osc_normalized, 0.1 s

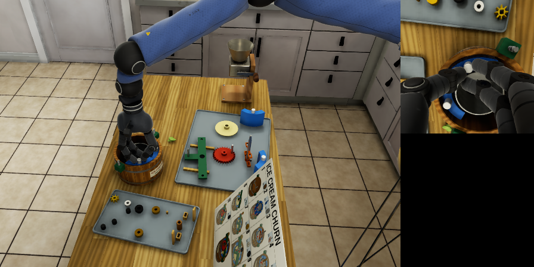R 930 -125 113, -6 12 -99, 100 2 -6, 0, tips 0 -13 176, 15 16 178, -15 1 174. Base. Camera 581 627 947, 14 -73 -67, -98 -20 1

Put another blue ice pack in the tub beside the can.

[-0.005, 0.000, -0.012, 0.000, 0.000, 0.000, 1.00, 0.000, 0.000, 0.000, 0.000, 0.000, 0.000, 0.000, 0.000, 0.000, 0.000, 0.000, 0.000]
